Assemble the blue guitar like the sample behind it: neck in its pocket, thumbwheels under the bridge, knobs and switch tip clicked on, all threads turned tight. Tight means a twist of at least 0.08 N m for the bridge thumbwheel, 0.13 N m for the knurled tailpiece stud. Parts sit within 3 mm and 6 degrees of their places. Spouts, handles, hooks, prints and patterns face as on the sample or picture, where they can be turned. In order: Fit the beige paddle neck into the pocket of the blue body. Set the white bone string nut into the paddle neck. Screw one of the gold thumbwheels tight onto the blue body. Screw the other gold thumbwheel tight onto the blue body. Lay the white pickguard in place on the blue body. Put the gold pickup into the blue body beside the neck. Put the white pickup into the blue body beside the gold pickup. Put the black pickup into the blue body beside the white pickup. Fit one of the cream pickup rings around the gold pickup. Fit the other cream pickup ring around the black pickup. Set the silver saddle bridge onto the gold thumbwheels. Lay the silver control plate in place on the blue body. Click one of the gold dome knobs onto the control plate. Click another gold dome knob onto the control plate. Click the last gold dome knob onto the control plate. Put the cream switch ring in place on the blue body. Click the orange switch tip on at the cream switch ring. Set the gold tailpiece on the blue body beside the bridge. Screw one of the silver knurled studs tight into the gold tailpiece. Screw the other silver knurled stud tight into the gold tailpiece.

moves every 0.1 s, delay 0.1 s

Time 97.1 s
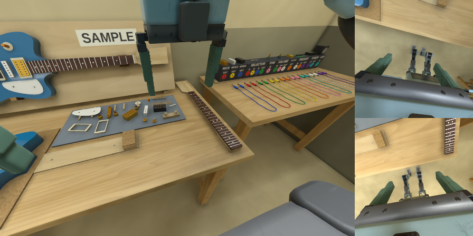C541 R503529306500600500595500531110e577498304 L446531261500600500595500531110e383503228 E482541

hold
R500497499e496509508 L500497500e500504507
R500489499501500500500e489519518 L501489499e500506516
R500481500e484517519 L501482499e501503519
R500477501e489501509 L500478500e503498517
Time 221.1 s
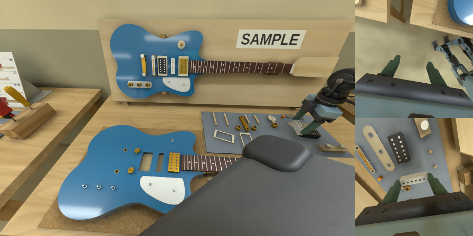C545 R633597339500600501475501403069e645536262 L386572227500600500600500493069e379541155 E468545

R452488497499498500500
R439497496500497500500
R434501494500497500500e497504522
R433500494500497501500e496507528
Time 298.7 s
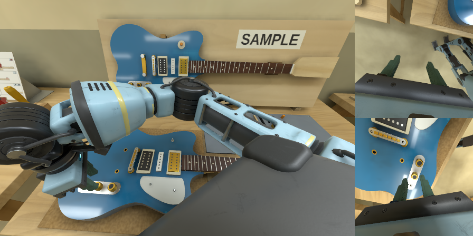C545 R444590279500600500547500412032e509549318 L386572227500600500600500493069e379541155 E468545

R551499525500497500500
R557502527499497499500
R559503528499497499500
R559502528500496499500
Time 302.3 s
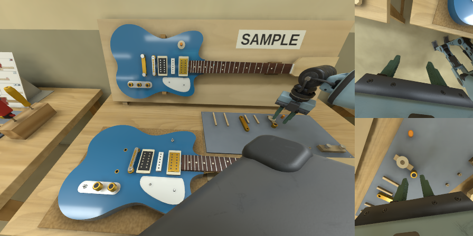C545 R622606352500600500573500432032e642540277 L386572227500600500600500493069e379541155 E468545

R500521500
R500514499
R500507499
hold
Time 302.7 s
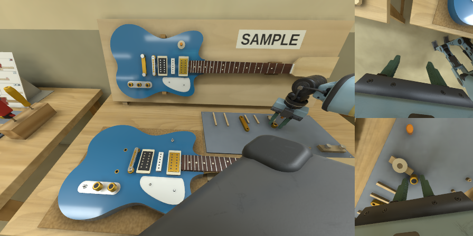C545 R622613352500600500573500432032e642540278 L386572227500600500600500493069e379541155 E468545

hold
R500500500500499500479
hold
hold
hold
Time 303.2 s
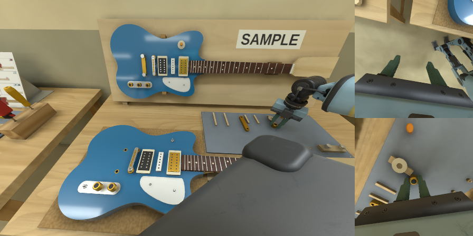C545 R622613352500600500574500433021e642540278 L386572227500600500600500493069e379541155 E468545

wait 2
R500492501
R500481501
R498467500e502500493
R495458498e501501496
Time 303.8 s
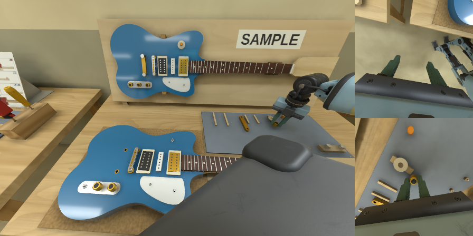C545 R622609352500600500574500432020e642539278 L386572227500600500600500493069e379541155 E468545

R485462495500501500500e501499496
R473473491500502500500e500499500
R457486487500503500500e499500504
R445496483499503500500e498500508
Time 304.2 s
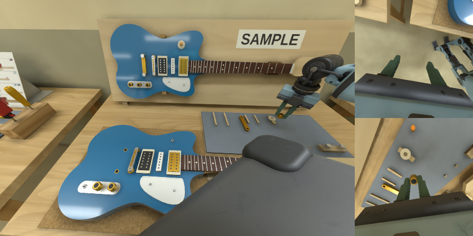C545 R615594350500600501573500431020e642539276 L386572227500600500600500493069e379541155 E468545

R440500481500503500500e495502515
R438501480500503500500e493504521
R438501481500503501500e491505526
R439501481500503501500e487506532
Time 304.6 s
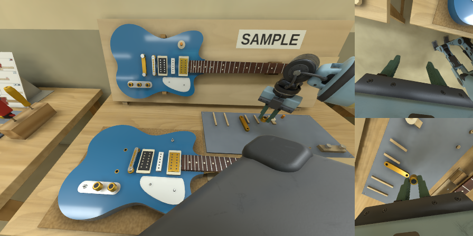C545 R590592341501600501569500428020e641540282 L386572227500600500600500493069e379541155 E468545

R439500481499503501500
R438500480499503501500
R439501479500504500500
R439501480500504500500
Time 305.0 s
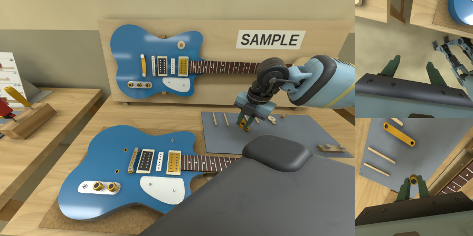C545 R563593332500600500566500425020e633543298 L386572227500600500600500493069e379541155 E468545

R440500480500503501500
R439500479500503501500
R440500478500504501500e443508544
R440500478500504500500e437506540
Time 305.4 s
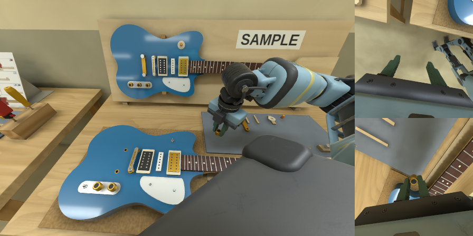C545 R537593323500600500562500422020e614548320 L386572227500600500600500493069e379541155 E468545

R440500478500503500500e432505534
R439500477500503501500e429505527
R440500477500503501500e429503519
R440500476500503501500e429502512
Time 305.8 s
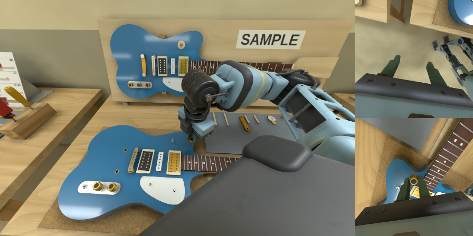C545 R511593312501600500558500419020e584550334 L386572227500600500600500493069e379541155 E468545

R440500476500503501500e430501505
R440501476500504500500e432501499
R440500476500504500500e434499493
R440500475500503501500
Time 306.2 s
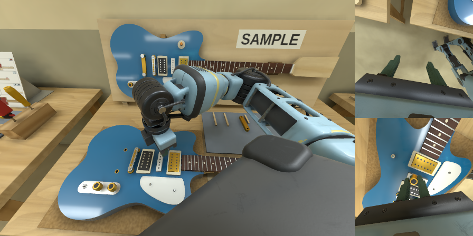C545 R485593302501600500554500416020e553551337 L386572227500600500600500493069e379541155 E468545

R440500475500503501500
R440499476500503501500
R440500476500503501500
R441500476500503501500
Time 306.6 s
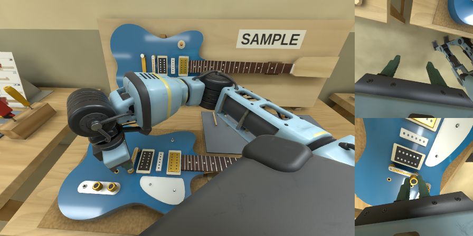C545 R459592290501600500549500413020e525550329 L386572226500600500600500493069e379541155 E468545

R445502478500502501500
R451505481500501501500
R464506487
R478505493
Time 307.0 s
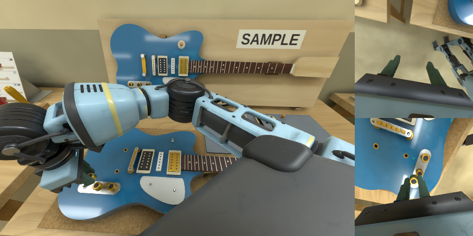C545 R435594280501600500546499411020e504548314 L386572227500600500600500493069e379541155 E468545

R490503498
hold
hold
hold
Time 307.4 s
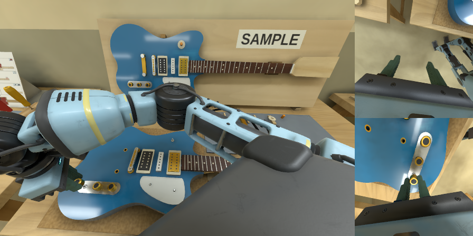C545 R429595277500600500546500411020e500549309 L386572226500600500600500493069e379541155 E468545

hold
R499505500
R499511499
R500513499
R500511500
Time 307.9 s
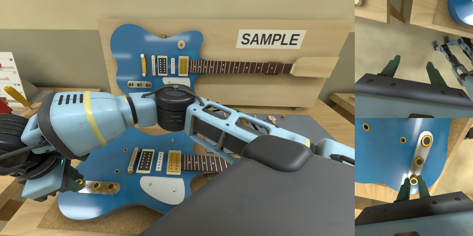C545 R429597277500600500547500411020e500550309 L386572226500600500600500493069e379541155 E468545

R500510500
R500510500
R500509500
R500512500
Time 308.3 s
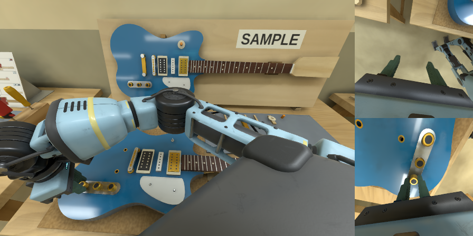C545 R429601277500600500546500411020e500552309 L386572227500600500600500493069e379541155 E468545

R500513500
hold
hold
hold
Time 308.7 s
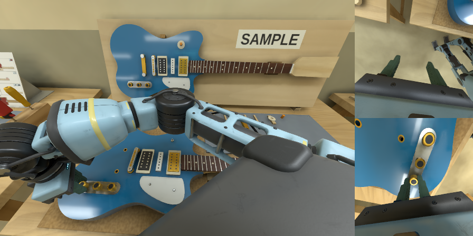C545 R429602278500600500547500411021e500552309 L386572227500600500600500493069e378541155 E468545

R500504500
R500499500
R500498500
hold
hold
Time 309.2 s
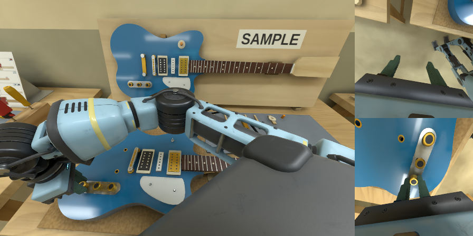C545 R429602277500600500547500411020e500552309 L386572226500600500600500493069e379541155 E468545

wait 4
R500498500500500500510
R500498500500500500508
hold
hold
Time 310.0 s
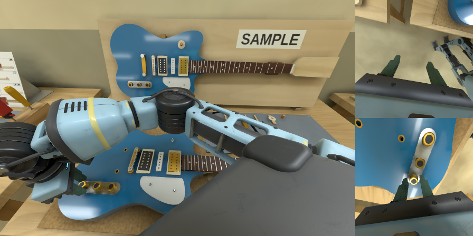C545 R429601277500600500546500411028e500552309 L386572227500600500600500493069e379541155 E468545

hold
hold
R500492500
R501482500
R505472502
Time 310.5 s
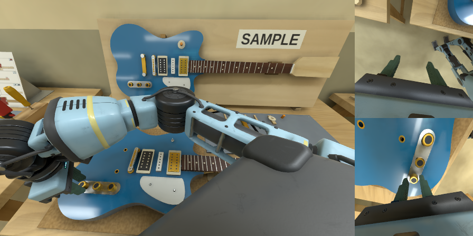C545 R429599277500600500546500411028e500551309 L386572226500600500600500493069e379541155 E468545

R512470505500500500516
R526478511
R541491518
R553499523
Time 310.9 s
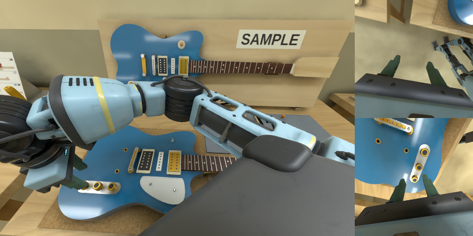C545 R437588281499600500547501412044e504546314 L386572227500600500600500493069e379541155 E468545

R560502525
R562503525e557493532
R562503525e562490528
R562503525e563497522
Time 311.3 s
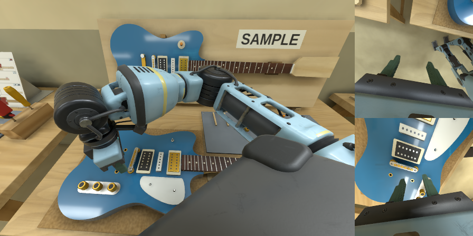C545 R462589292499600501547501411044e526546329 L386572227500600500600500493069e379541155 E468545

R562503525
R561503526
R561503526
R562503525
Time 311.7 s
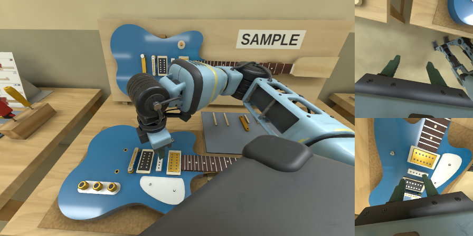C545 R488590304499600500546501411044e555546337 L386572227500600500600500493069e379541155 E468545

R561503525
R561503525e571499483
R560502525e571498477
R560502525e568497470 Le500500500
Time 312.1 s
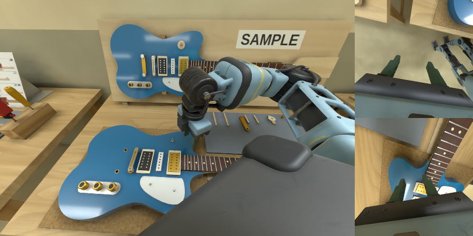C545 R515591315499600500547501411044e587548334 L386572227500600500600500493069e379541155 E468545

R561502525e563498463
R560501526500501499500e558496459
R560503526
R560503525500500499500
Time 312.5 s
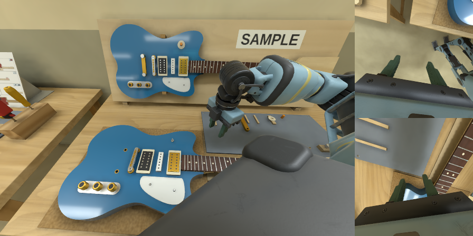C545 R541592327499600500546500411044e615546318 L386572227500600500600500493069e379541154 E468545

R560502525
R560502526
R560502526
R560502526
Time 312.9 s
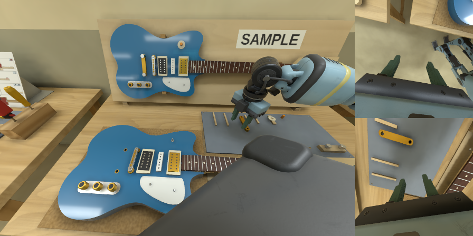C545 R568593339500600500546500411044e632544299 L386572227500600500600500493069e379541154 E468545

R560502526
R560502526e509498480
R560502525e506501486
R559503525e504499490
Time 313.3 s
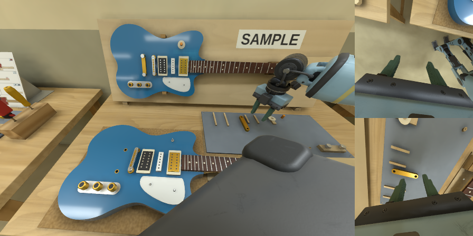C545 R594594350500600500546500411044e639541287 L386572227500600500600500493069e379541154 E468545

R557505525e501498497
R550510522e499501503
R541513519e498502505
R529512514e498501505
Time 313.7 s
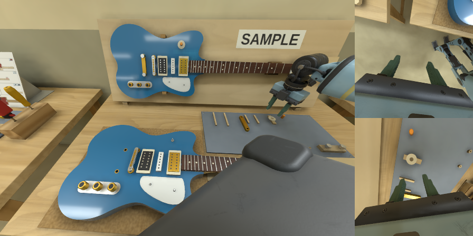C545 R618597360499600500546500411044e640541285 L386572227500600500600500493069e379541155 E468545

R519510509e498502506
R509505504
hold
hold
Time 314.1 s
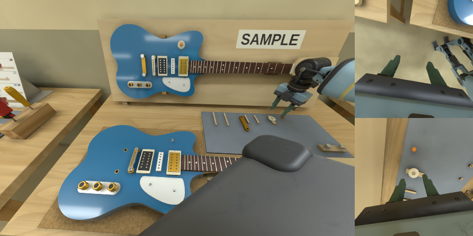C545 R625601363500600500546500411044e639542287 L386572227500600500600500493069e379541154 E468545

hold
hold
R500506501
R500513500
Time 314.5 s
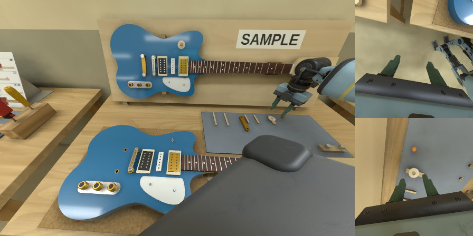C545 R625601363500600500546500411044e639542287 L386572227500600500600500493069e379541155 E468545

R499520500
R499524500
R500521500
R500515500
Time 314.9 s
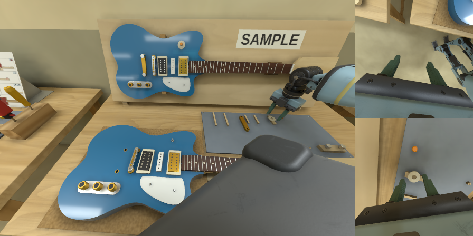C545 R625610364500600500546500411044e639542288 L386572227500600500600500493069e379541154 E468545

R500507500
hold
R500500500500500500478
hold
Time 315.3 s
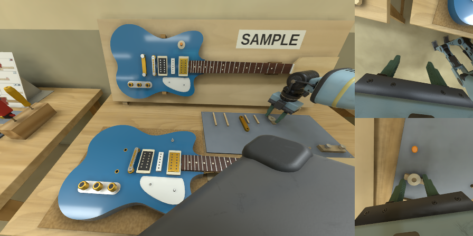C545 R625613364500600500546500411044e638542288 L386572227500600500600500493069e379541155 E468545

hold
hold
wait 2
R500492500
R500482500
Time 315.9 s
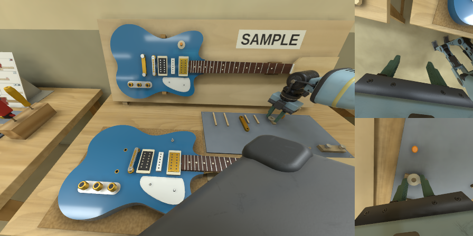C545 R625613364500600500546500411033e638542288 L386572227500600500600500493069e379541155 E468545

R499469499
R495461498
R484467495e501500498
R471479491e501503498
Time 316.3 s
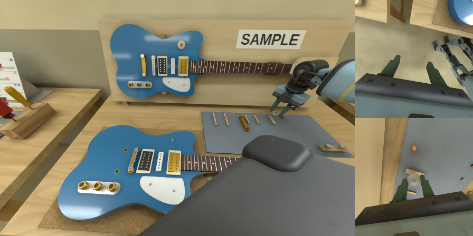C545 R624600363500600500546500411033e639541287 L386572227500600500600500493069e379541155 E468545

R455490486e500502500
R445497482e499502503
R440501480
R438501480
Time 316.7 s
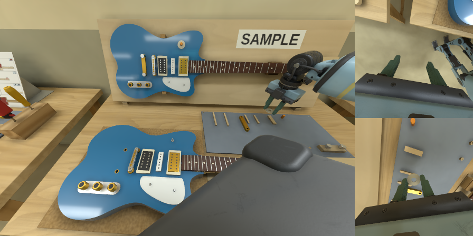C545 R603594356501600501546500411033e639542288 L386572227500600500600500493069e379541155 E468545

R438501480
R439500480
R439501480
R438501480
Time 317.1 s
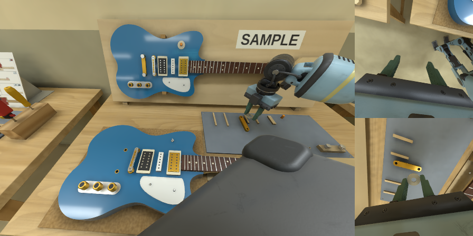C545 R579595348501600500546500411033e635543294 L386572227500600500600500493069e379541155 E468545

R439500481
R439500481
R439500481
R439501481e459506540
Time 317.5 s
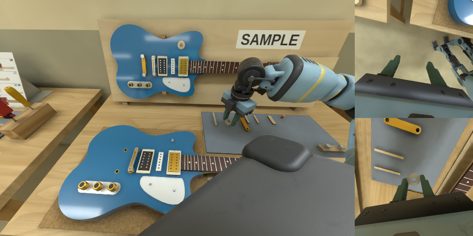C545 R553595339501600500546500411033e624546310 L386572227500600500600500493069e379541155 E468545

R440500481
R440499481
R439500480500501501500
R440501481
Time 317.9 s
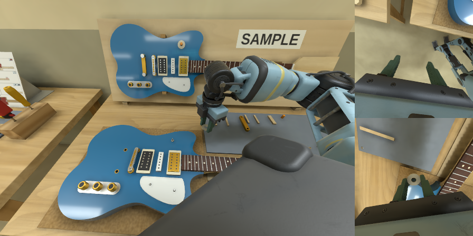C545 R526594330501600500546500411033e603549327 L386572227500600500600500493069e379541155 E468545

R444503482e442503520
R451505484
R464506489
R478506493
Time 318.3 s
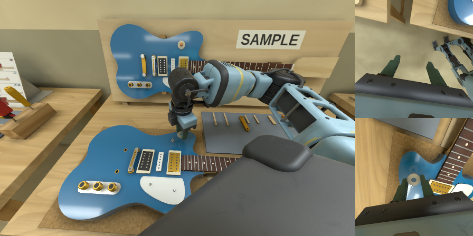C545 R502596322500600500545500411033e578551336 L386572227500600500600500493069e379541155 E468545

R490503497
hold
hold
hold
hold
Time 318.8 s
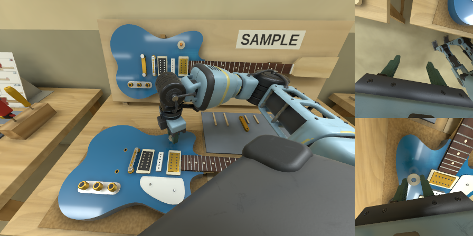C545 R496597320500600500545500411033e571552337 L386572227500600500600500493069e379541155 E468545

R499503503
R498507505
R498508503
R499507501
R500507500
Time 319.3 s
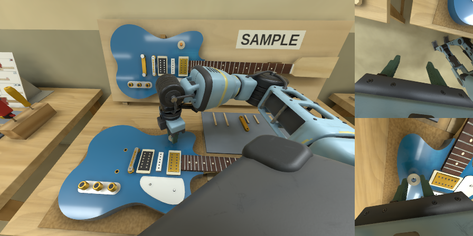C545 R495600321500600500545500411033e571553337 L386572227500600500600500493069e379541154 E468545

R500508500
R500509500
R500510500
R500507500
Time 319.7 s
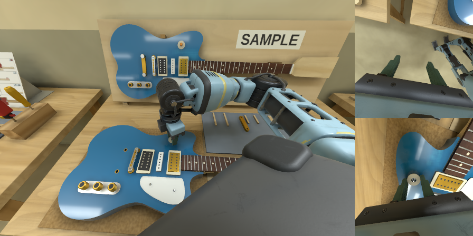C545 R495604321500600500545500411033e571555336 L386572227500600500600500493069e379541155 E468545

hold
hold
R500500500500500500510
R500500500500500500508
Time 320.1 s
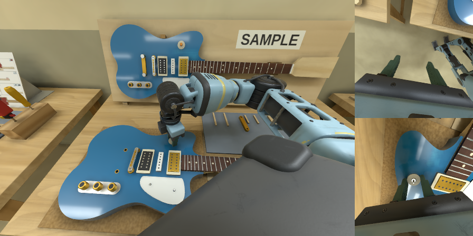C545 R495605321500600500545500411033e571556336 L386572227500600500600500493069e379541155 E468545

hold
hold
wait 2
R500492500
R501483500
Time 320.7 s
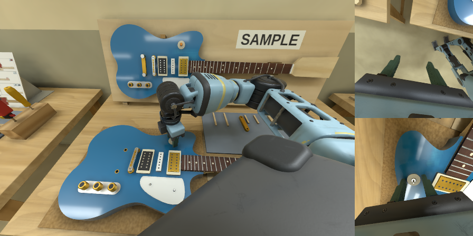C545 R495604321500600500545500411041e571556336 L386572227500600500600500493069e379541155 E468545

R505473502
R511469504500501500481
R526477508500502500500
R541490512500503500500e544491491
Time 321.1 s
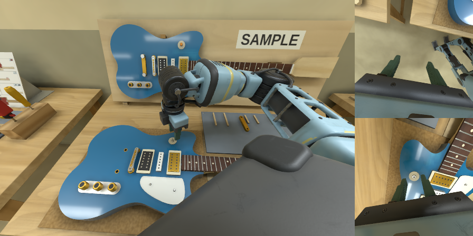C545 R499593323500600500545500411029e574551337 L386572227500600500600500493069e379541155 E468545

R554499516500504500500
R560501518500504500500
R562502518499504499500
R561501518500505499500
